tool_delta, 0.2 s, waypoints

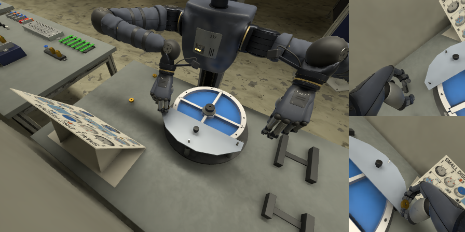R -27 509 432, 1 100 0, -32 1 -95, 18, tips 15 31 123, 24 64 125, 6 63 124, -10 42 56, -22 41 51. L 294 398 262, 0 100 0, 51 0 86, 31, tips 15 -24 124, 24 -70 126, 6 -70 125, -10 -40 66, -22 -39 59. Base. Camera 641, 1 80 60, 100 -1 0

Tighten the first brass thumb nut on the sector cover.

R501500500499500555485t502517494i499491497m500492497r500501500l500500500 L500500500500500500501t499500500i500499500m500500500r500500500l500500500 B500500500
